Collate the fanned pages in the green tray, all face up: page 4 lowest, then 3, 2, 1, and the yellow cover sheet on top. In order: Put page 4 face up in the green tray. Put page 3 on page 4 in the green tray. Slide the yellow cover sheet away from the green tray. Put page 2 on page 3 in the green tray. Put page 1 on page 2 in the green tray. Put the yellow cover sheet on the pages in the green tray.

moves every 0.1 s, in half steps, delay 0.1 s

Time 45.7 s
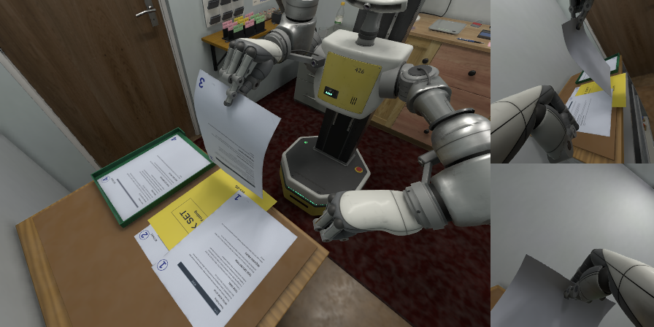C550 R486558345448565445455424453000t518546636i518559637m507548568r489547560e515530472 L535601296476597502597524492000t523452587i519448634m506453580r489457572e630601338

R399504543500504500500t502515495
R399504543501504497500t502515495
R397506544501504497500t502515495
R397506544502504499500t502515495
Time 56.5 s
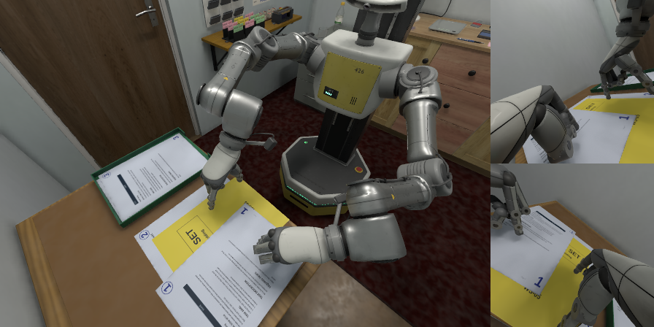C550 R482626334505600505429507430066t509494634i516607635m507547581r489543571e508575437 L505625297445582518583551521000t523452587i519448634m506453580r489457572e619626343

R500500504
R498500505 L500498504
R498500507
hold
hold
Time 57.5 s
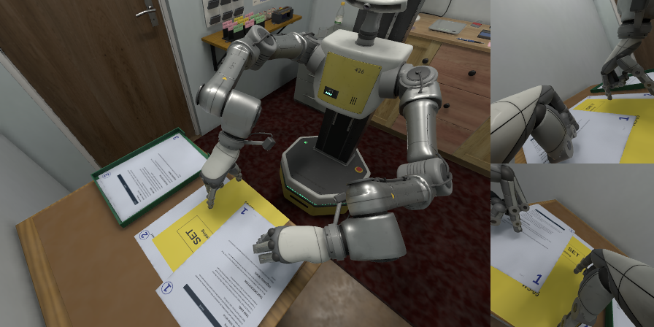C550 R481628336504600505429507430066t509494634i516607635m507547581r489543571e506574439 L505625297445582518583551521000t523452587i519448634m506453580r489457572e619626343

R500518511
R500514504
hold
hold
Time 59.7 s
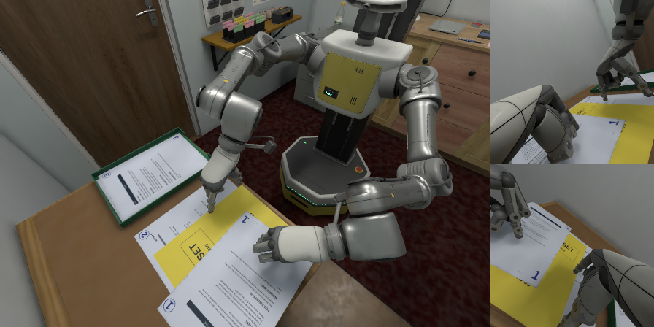C550 R482626332505600505429507430066t509494634i517607636m507547581r489543571e510577435 L504625298445582517583551521000t523452587i519448634m506453580r489457572e619626343

hold
R504500509497500503500 L503504503501498502500
R508498514494500507500 L503508503502498506500
R515496522487500511500 L505514502505498509500
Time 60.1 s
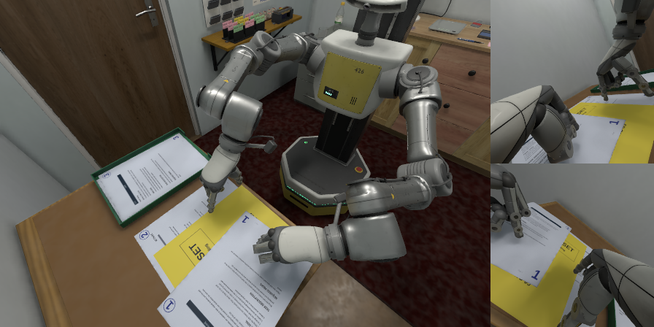C550 R482626333503600503429504430066t509494634i516607636m507547581r489543571e508574437 L505626297444581518582552522000t523452587i519448634m506453580r489457572e620628343

R522496530483500517500e486434546 L507522502509498512500
R527496537480500520500e499424548 L507528502509496512500
R528496541478500521500 L506530500505496509500
R526502539478500521500 L503524501504498505500
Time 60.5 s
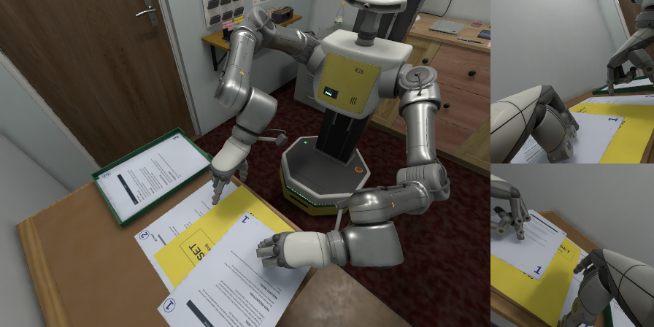C550 R486626337491599492430488430066t509494634i516607636m507547581r489543571e506561446 L506629297438576520578556527000t523452587i519448634m506453580r489457572e622633343

R518510536481500518500 L501518504
R505524530486500514500 L501514502
R492536524493500509500
R485544516497500503500 L499504503
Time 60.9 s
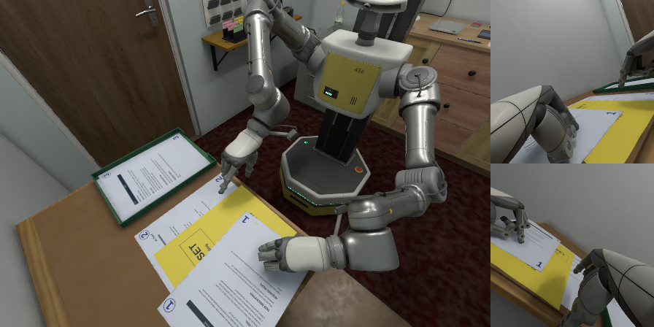C550 R488628344477594476434467433066t509494634i516607636m507547581r489543571e512549451 L506633297436574521577558528000t523452587i519448634m506453580r489457572e623636344

R480544510
R485536506e479528495
R493524505e480526497
R497516503e488518496 Li500499500
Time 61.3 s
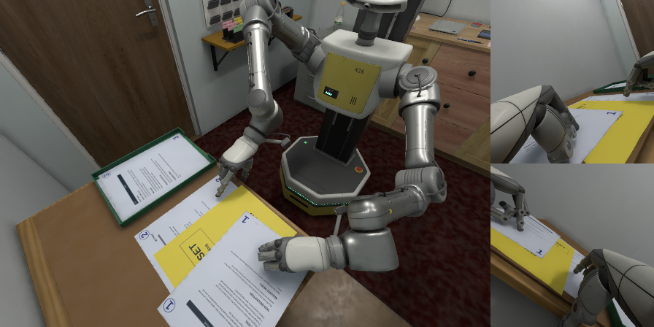C550 R485636346476594476434466433066t509494634i516607636m507547581r489543571e509552450 L506633297436574521577558528000t523452587i519449634m506453580r489457572e623637344

R501508502e494510496
hold
Li499497501
hold
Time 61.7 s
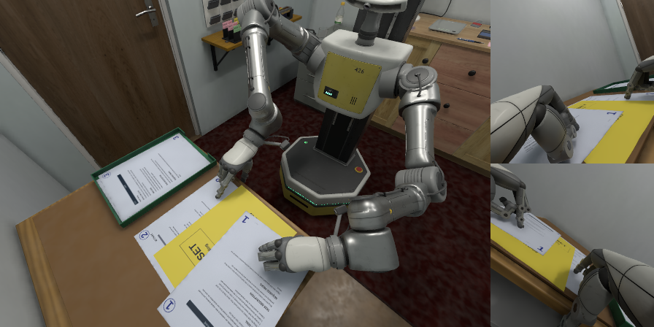C550 R485637346476594476434466433067t509494634i516607635m507547581r489543571e508554450 L506633297436574521577558528000t523452587i519449634m506453580r489457572e623636344

hold
R500508504
R500512506
R503514514 L499502503
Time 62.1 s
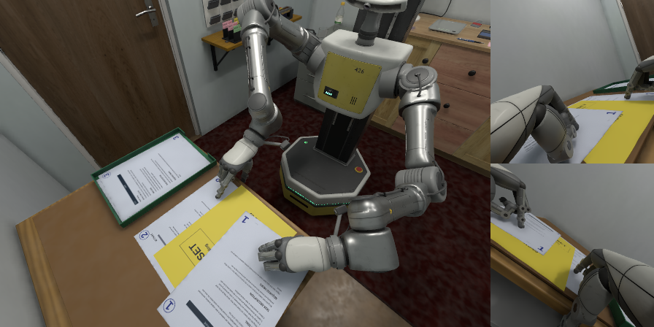C550 R485638346476594475434465433067t509494634i516608635m507547581r489543571e508554450 L506633297436574521577558528000t523452587i518448635m506453580r489457572e623637344

R506514521 Li500499500
R506512528i499494501
R507508534i498490503 Li500499500
R508506538i498487503 Li499497501
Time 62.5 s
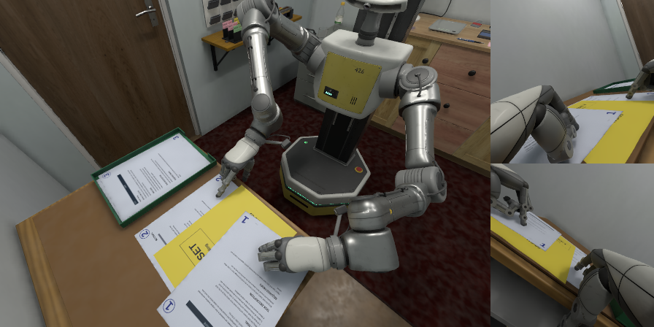C550 R486639350476594475434465433071t509495634i517616633m507547581r489543571e507552452 L506633297436574521577558528000t523452587i519449634m506453580r489457572e623636344

R511506539i498485504
R510508537i498484504
R510508537i499483504 Li500499500
R510508537i499481504
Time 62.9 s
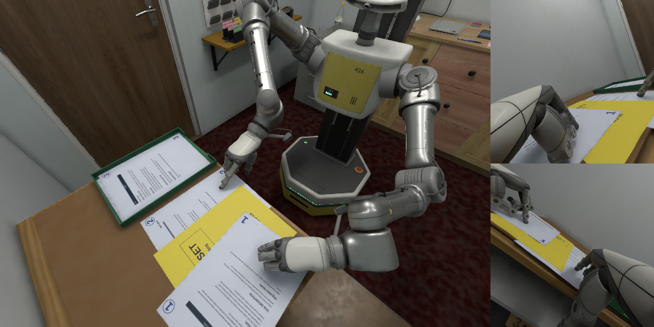C550 R488639356475594475435465433070t509495634i516615633m507547581r489543571e507549455 L506634297436574521577558528000t523452587i518447635m506453580r489457572e623636344

R510510537i499480504
R508510531i499480504 Li500502500
R506508526502502499500i499479504
R505498518493502509500i499478504 Li500503499
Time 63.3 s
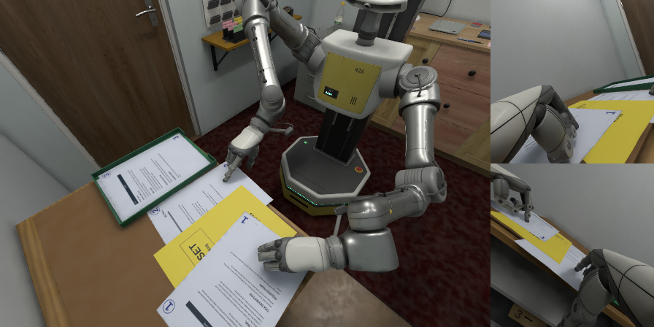C550 R490639362475593474435464433069t509495634i516612634m507547581r489543571e506546459 L506634297436574521577558528000t523452587i518447635m506453580r489457572e623636344

R505488513485502516500i500479503e516492492
R505490507487502511500i500485502e514494492
Ri500499500
Ri500512499
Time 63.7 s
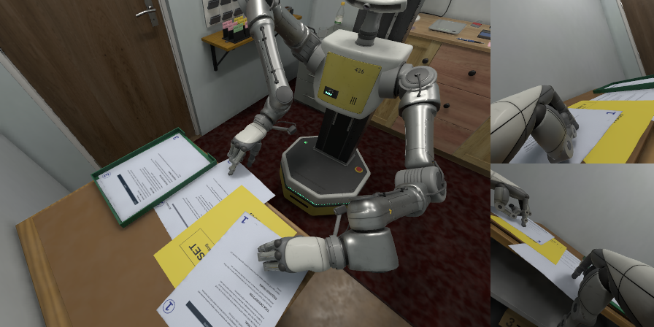C550 R491636364467588467438453437058t509495634i516591638m507547581r489543571e508545458 L506634297436574521577558528000t523452587i518447635m506453580r489457572e623637344

Ri501515498 Li500503499
Ri501511498
hold
hold
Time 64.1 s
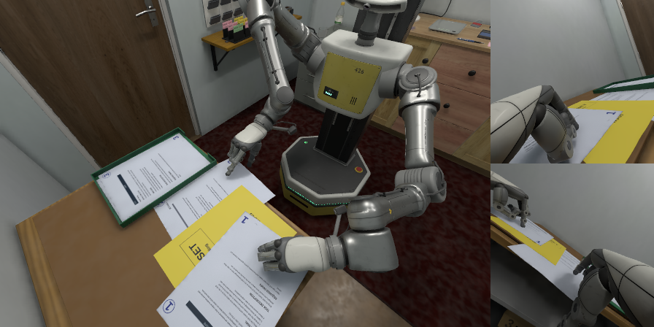C550 R491636364467589467437453437066t509494634i516606636m507547581r489543571e509545458 L506634297436574521577558528000t523452587i518447635m506453580r489457572e623636344

R500502500i500501500
hold
hold
hold
R503500501496502506500t501503500i500496500 Li501504498
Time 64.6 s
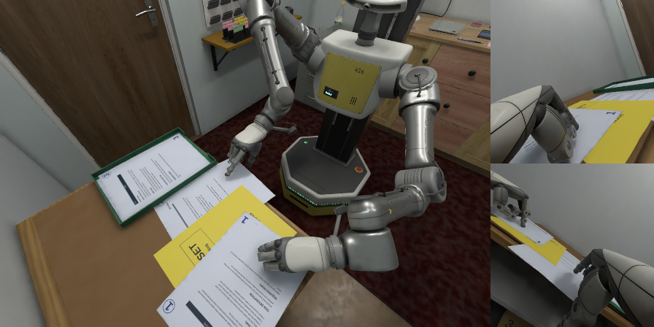C550 R491636363467589467437453437067t509494634i516607635m507547581r489543571e509545458 L506634297436574521577558528000t523452587i518447635m506453580r489457572e623636344

R504502499493504509500t501506500i500493500
R509504495488506513500t502509500i500491500 Li501505498
R512504491484508519500t502510500i500490500 Li501505498
R513504489481510522500t502510500i500490500 Li501506498
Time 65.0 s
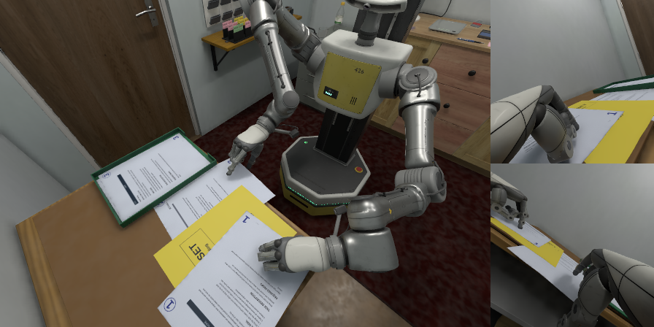C550 R491636362459583462439444443054t511503634i516598636m507547581r489543571e512547452 L506634297436574521577558528000t523452587i519449634m506453580r489457572e623636344

R515504488479512523500t502510500i500490500 Li501507497
R516504485478510526500t502510500i500490500 Li501507497
R516502485478506526500t502510500i500489500 Li501508497
R516502485480502525500t502509500i500489500 Li501507497
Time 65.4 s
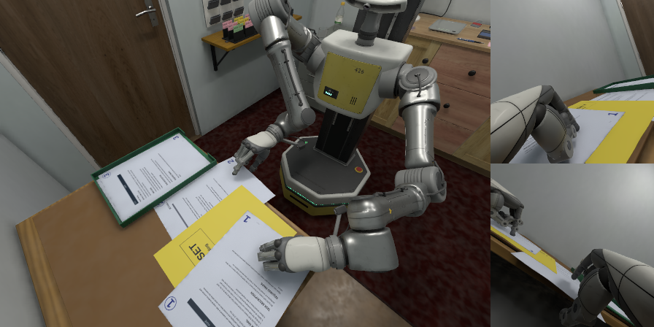C550 R493636359444570455446428456037t512513634i516587636m507547581r489543571e517552444 L506633297436574521577558528000t523452587i519452633m506453580r489457572e623636344

R514502486481500524500t501508500i500489500 Li501507497
R510502488484500519500t501507500i500489500 Li501508496
R508502493490500512500t501508500i500494499 Li501506497
Rt501509500i500494499
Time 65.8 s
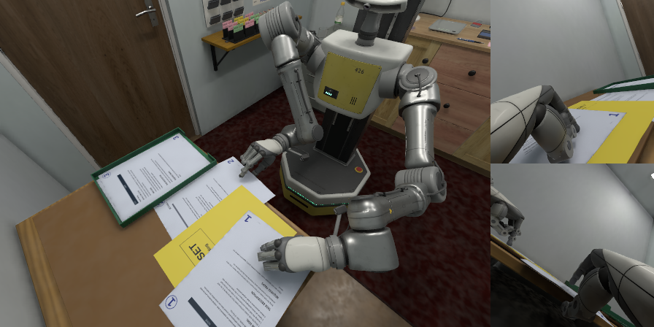C550 R496635355434553447458415467020t514524634i516573636m507547581r489543571e524559435 L506633297436574521577558528000t523452587i519454632m506453580r489457572e623636344

Ri500497500 Li501504498
R499502503498500501500t500501499i501495499m500500499r500500499
Rt500499500i500501500r500500501
Rt500502500i500499500r500500501
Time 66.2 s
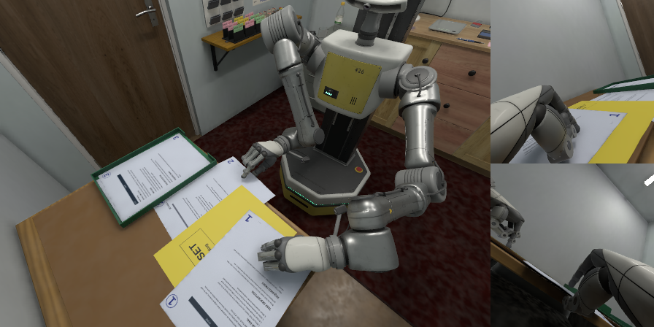C550 R496635355433550446461413469009t516532634i517567635m507547580r489543571e525561434 L506633297436574521577558528000t523452587i520454632m506453580r489457572e623636344

hold
Rt501504500
Ri500497499r500500499
R499502503t500500501i499500500m500500501
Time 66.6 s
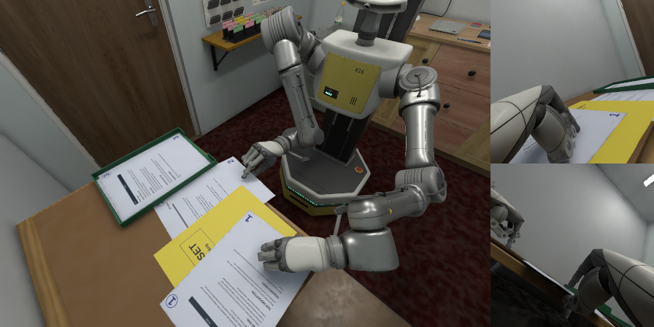C550 R496635355432550446461413469005t516535634i517565635m507547580r489543572e525561434 L506633297436574521577558528000t523452587i520454632m506453580r489457572e623636344

Rt499500500i499500500 Li500505498
Rt500505498i500496499m500500499r500500499
Rt500502499i500501500m499500500r500500501
Rt500504499i500497499m500500499r500500499 Li501504498
Rt500507499i501495499m500500497r500500497
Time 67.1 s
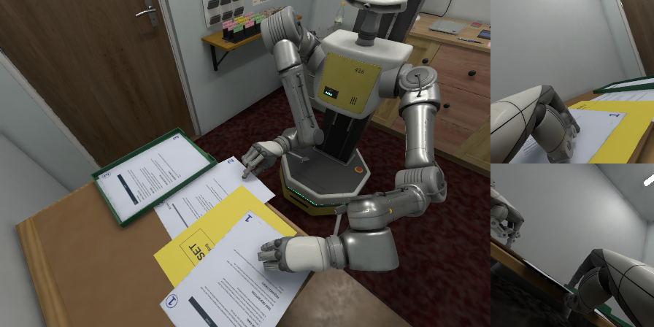C550 R496635355432550446461413469002t517538633i517563634m507547580r489543571e525561434 L506633297436574521577558528000t523452587i520455632m506453580r489457572e623636344

Rt500499501i500500501m500500501r500500501 Li500503498
Rt500500501i500500501r500500502
Rt500500501i500499501m500500502r500500502 Li500502499
Li500503499
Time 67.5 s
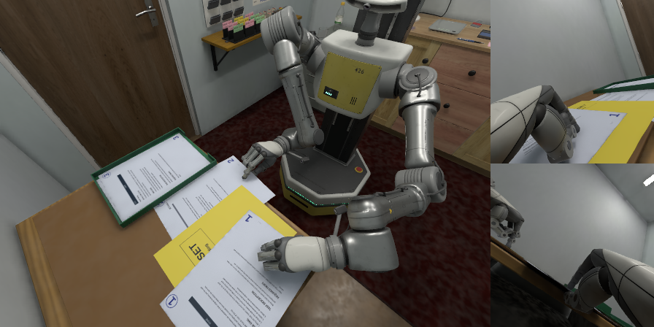C550 R496636355432550446461413469000t517539634i517563635m507547580r489543571e525561434 L506633297436574521577558528000t523452587i520454632m506453580r489457572e623636344

Rt500503500i500496500
Rt500503500i500496500
Rt500503500i500496500 Li501506497
Rt501504501i501495500
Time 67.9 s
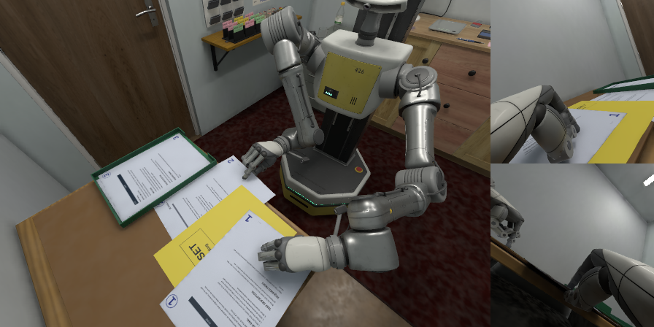C550 R496635355432550446461413469000t517542634i517559636m507547580r489543572e525561434 L506633297436574521577558528000t523452587i520454632m506453580r489457572e623636344

Rt501504500i501494499 Li501505498
Rt501506500i501493499 Li500503498
Rt501507499i500496499 Li500504498
Rt501509497i501492497m500500499r500500499 Li500503498
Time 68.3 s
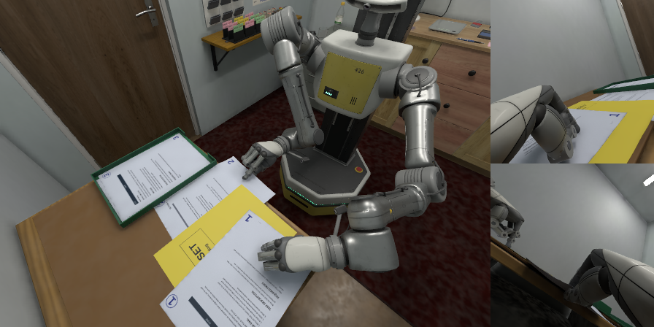C550 R496635355432550446461413469000t517542636i518558636m507547580r489543572e525561434 L506633297436574521577558528000t523452587i520455632m506453580r489457572e623636344

Rt502514495i502487495m500500496r500500497
Rt502516494i503483494r500500497
Rt502515495m500500497r500500497
Rt502515495m500500497r500500497 Li501504498
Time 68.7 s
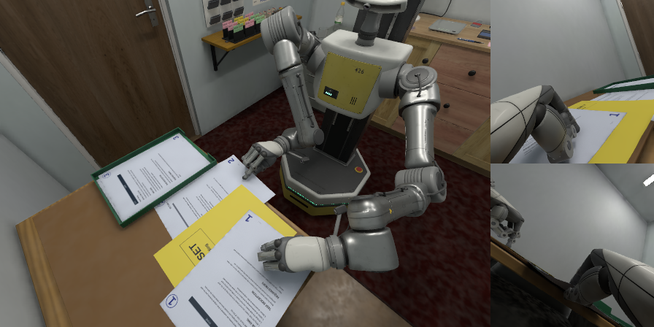C550 R496635355432550446461413469000t517544635i517558636m507547577r489543569e525561434 L506633297436574521577558528000t523452587i520454632m506453580r489457572e623636344

R503500503t502516495m500500497r500500497 Li501505498
R510498509502498499500t502516495m500500497r500500497
R519494516503496497500t502516495m500500497r500501497
R529492521503494497500t502516495m500500497r500501497
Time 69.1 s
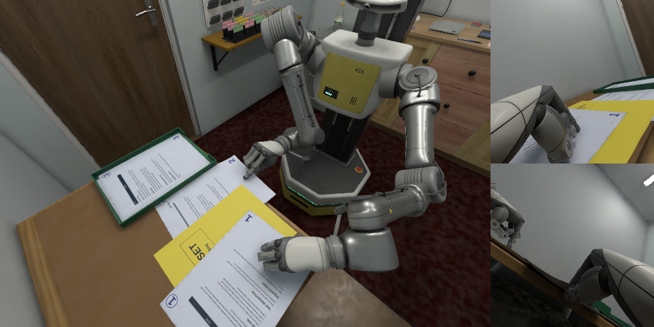C550 R498635356433551445461414468000t517543635i518558636m507548573r489543565e525559434 L506633297436574521577558528000t523452587i520455632m506453580r489457572e623636344

R537490524503492497500t502516495m500500497r500501497
R538490526504490494500t502516494m500500497 Li500504498
R532490522504492494500t502515494m500501497r500501498
R524494517503496497500t502515494
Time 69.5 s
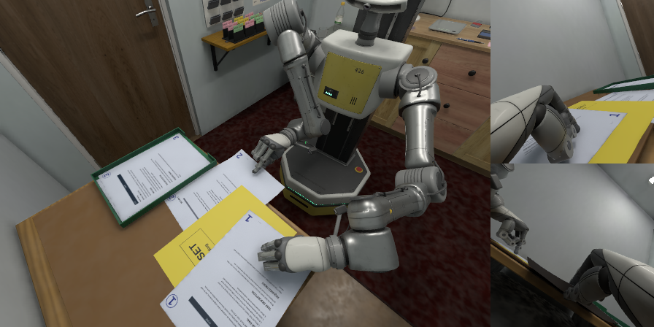C550 R505633360438554443460416463000t517544636i518558636m507548570r489545562e526554437 L506633297436574521577558528000t523452587i520455632m506453580r489457572e623636344

R514498510t502516495r500502499
R504502505500498500500t502516495
R501502502t502516495
Rt502516495
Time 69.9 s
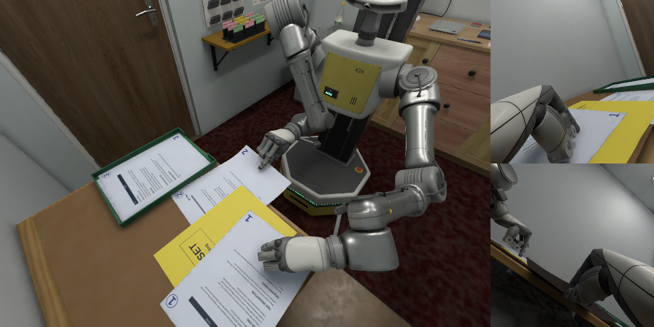C550 R508632362440556442460417461000t517543635i518557636m507549568r489547560e527552438 L506633297436574521577558528000t523452587i520455632m506453580r489457572e623636344

Rt502516495
Rt502516495
Rt502516495
Rt502516495
Rt502516494
R499500503t502515494
R501494502501504497500t502515494
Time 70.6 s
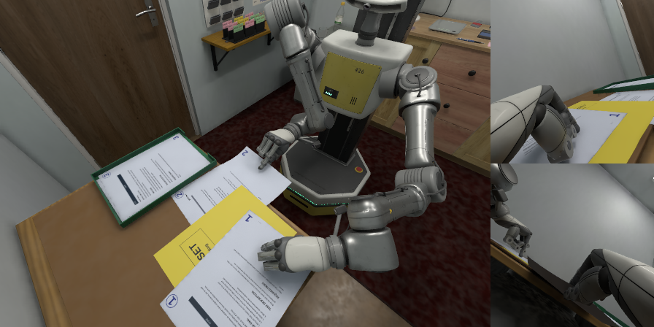C550 R509632362440556442460417461000t517543635i518558636m507549568r489547560e527552438 L506633297436574521577558528000t523452587i520455632m506453580r489457572e623636344

R503484501501506497500t502516495 Li500503499
R503464501503508497500t502516495
R503444501505510496500t502516495 Li500504498
R503422501504508494500t502516495 Li500502498
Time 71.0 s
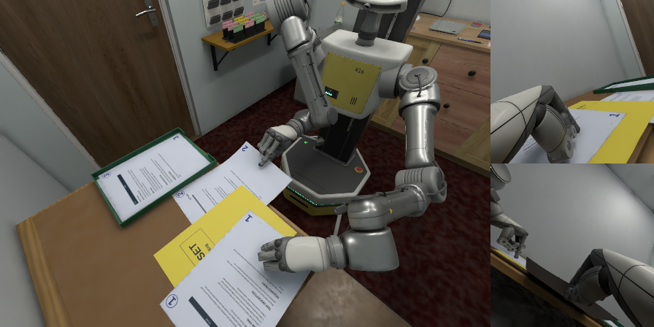C550 R509626362438558446457418462000t517543635i518557636m507549568r489547560e528549440 L506633297436574521577558528000t522453587i520455632m506453580r489457572e623636344

R502408499506506493500t502516495 Li500502499
R499398498506502493500t502516495 Li499500500
R497396497504500494500t502516495
R492396495502500495500t502516494
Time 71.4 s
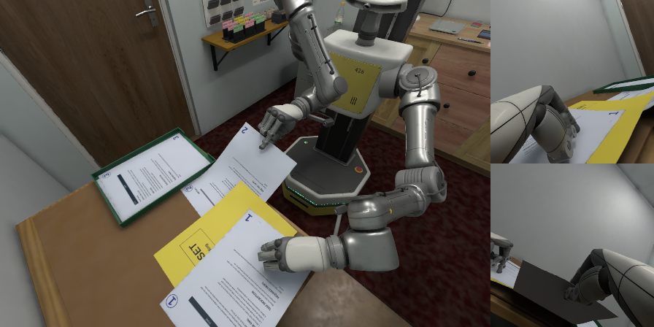C550 R509606362439563451452422460000t517543636i518558636m507549568r489547560e529536452 L506633297436574521577558528000t523452587i520454632m506453580r489457572e623636344

R486398492t502515494 Li500501499
R481398490t502515494
R479398491t502516495e498472546 Li500503499
R479398491t502516495e500476540 L501498502
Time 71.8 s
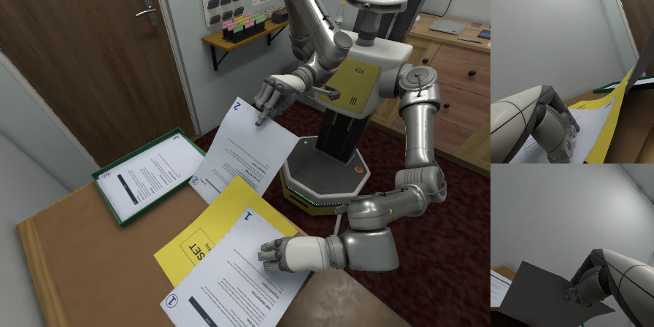C550 R506583359440564452450423459000t517543635i518557636m507549568r489547560e528527465 L506633297436574521577558528000t523452587i520454632m506453580r489457572e623636344

R477402491t502516495 L501492504i500504499
R466414496t502516495 L503482503498502501500i500502499
R451434501500498500500t502516495 L509468501497502497500i499499500
R433458509499498498500t502516495 L523456498493504492500i500499500
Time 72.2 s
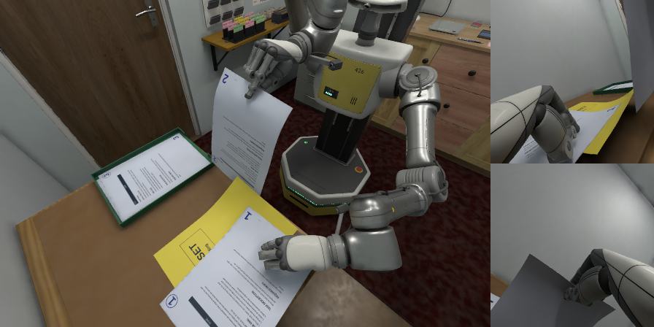C550 R500563357441565452450424459000t517543635i518558636m507549568r489547560e527523473 L507631297437574521577558527000t522453587i519454633m506453580r489457572e623635344

R415480513499498498500t502516495 L537450497489508487500i500498501
R401496516t502516494 L551450493485510482500e516438481
R396504518500498500500t502515494 L558448491483512479500e520430484
R396506520501496497500t502515494 L563446491483514477500i499497501
